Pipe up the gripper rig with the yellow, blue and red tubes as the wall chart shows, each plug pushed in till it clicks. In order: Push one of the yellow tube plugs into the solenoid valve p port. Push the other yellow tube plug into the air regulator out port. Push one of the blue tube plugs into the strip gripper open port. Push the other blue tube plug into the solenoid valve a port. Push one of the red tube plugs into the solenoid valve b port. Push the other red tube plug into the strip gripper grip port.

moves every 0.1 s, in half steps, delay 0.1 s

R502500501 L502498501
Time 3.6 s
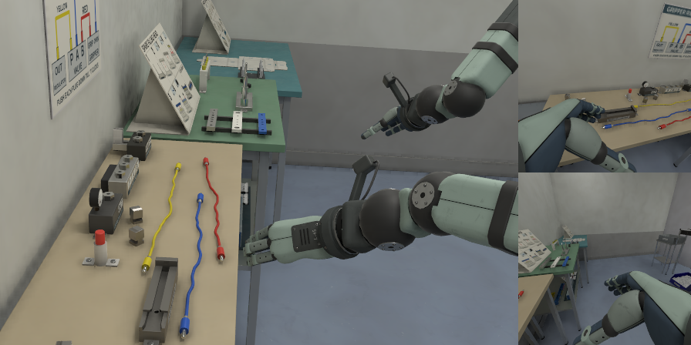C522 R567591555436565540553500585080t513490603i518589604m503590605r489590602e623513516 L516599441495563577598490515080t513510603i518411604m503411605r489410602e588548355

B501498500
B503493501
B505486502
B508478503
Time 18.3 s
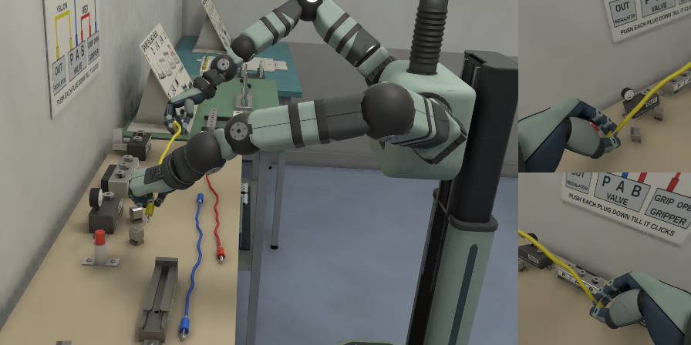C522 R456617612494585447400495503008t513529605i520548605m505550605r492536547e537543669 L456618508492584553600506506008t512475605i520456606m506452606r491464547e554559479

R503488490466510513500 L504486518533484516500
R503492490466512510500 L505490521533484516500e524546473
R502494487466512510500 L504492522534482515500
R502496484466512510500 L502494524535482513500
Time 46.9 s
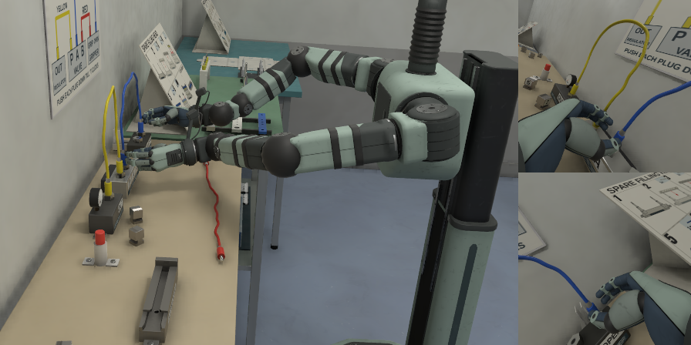C522 R432625653424516437437503577020t513523604i520556605m505556605r492534556e539586695 L436627588409519536536498593021t513477604i520444605m506442605r492466556e520600532

R545478496500482500500 L570472461503532500500
R541480495504476501500 L563478454503538500500
R539480494512472501500 L558482450504540501500m500499500
R536482494522472501500 L549486452504536501500
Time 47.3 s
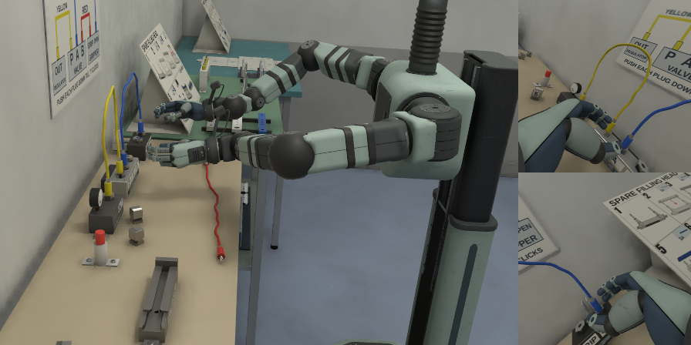C522 R443620652433517427426501568031t513518604i520561605m506561605r492534556e548583703 L452620581419518556557496582031t512483604i520439605m505439605r492466556e525586507

R532484493529474501500 L544490453503534500500
R530486489530476499500e522486514 L538496454501530498500
R530488489530476499500 L535496451503530500500
R528488488531478498500 L532498452503530500500
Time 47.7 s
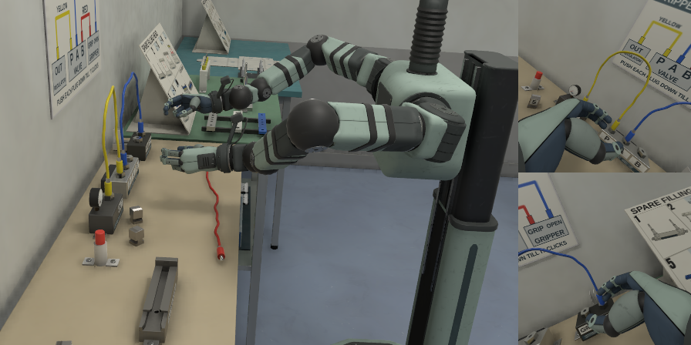C522 R449618651446531422416490554032t513517604i520562605m506562605r492534556e553580706 L460618573433517572573495569031t512483604i520439605m505438605r492466556e530572500

R528488485533478499500 L531496451502528501500
R529488484534480497500 L531498451497528500500
R529490484532480496500 L529498452491530499500
R526492484529482494500 L527498455484528496500
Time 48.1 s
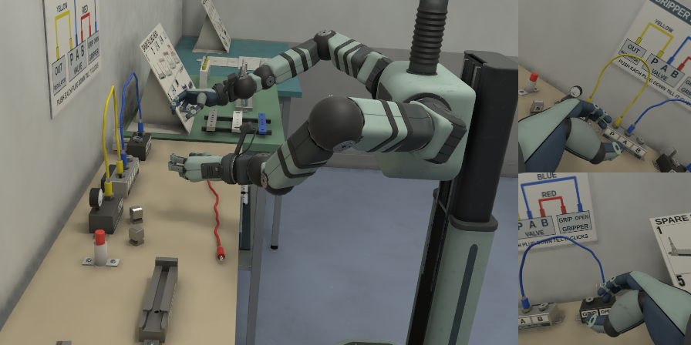C522 R455617648458550424409480537032t513517604i520562605m506562605r492534556e557576708 L467618563449517585585494552031t512483604i520439605m505438605r492466556e538568489

R523496485527484493500 L525498459476526492500
R519496487526486494500 L520498465471524492500
R519498487525486493500 L517498466470524491500
R521498485525486493500 L517498466468522489500
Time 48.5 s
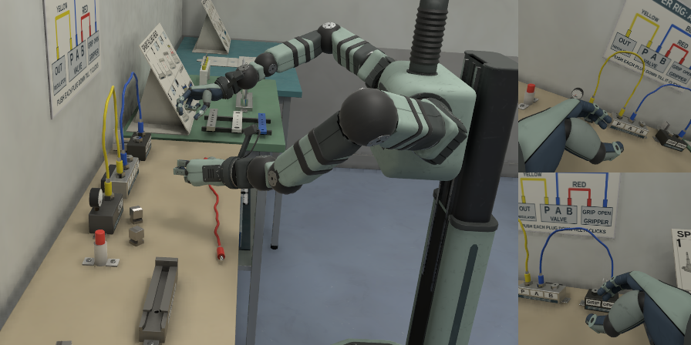C522 R461616645470568433404478519032t513517604i520562605m506562605r492534556e558569707 L473619554470535589594497533031t512483604i520439605m505438605r492466556e551559481

R519498484525486493500 L519498464467518488500
R518500481526488491500 L519500464465514490500
R520502480526488491500 L520500465464510491500
R520504480529488491500 L521500464461506492500
